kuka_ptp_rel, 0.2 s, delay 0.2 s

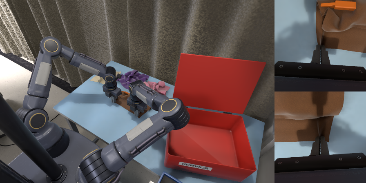R joints 20 57 49 100 -67 67 61, 470 -102 15, 0 0 -100, -1 -100 0, 2. L joints 4 50 28 97 -52 56 53, 477 81 16, 0 0 -100, -2 -100 0, 2. Torso joints 515. Base. Camera -66 -451 868, 59 38 -72, 54 -84 0

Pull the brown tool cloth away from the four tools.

R: PTP_REL {A1 0.41, A2 -1.57, A3 0.17, A4 4.31, A5 -0.31, A6 -1.49, A7 2.92}
R: GRIP(0.0)
L: PTP_REL {A1 -0.33, A2 -1.96, A3 -0.28, A4 4.38, A5 -0.33, A6 -1.94, A7 2.44}
L: GRIP(0.0)
